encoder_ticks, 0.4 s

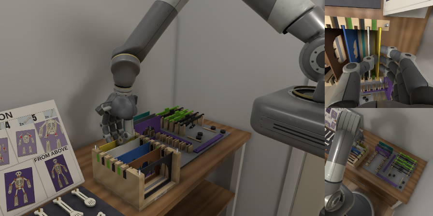R joints -14 47 25 103 -54 36 52, 554 308 136, 15 2 -99, 98 13 15, 0, tips 0 -13 176, 30 9 178, 0 9 178, -30 10 178. Torso joints 885. Base. Camera -159 740 559, 70 -62 -35, -65 -76 4
1889,2588,2334,3222,1432,2462,2636,0,0,-13,176,30,9,178,0,9,178,-30,10,178,885,0,0,2048

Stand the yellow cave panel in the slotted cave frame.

1889,2588,2334,3223,1432,2462,2636,8,0,-18,176,30,14,178,0,14,178,-30,14,178,885,0,0,2048
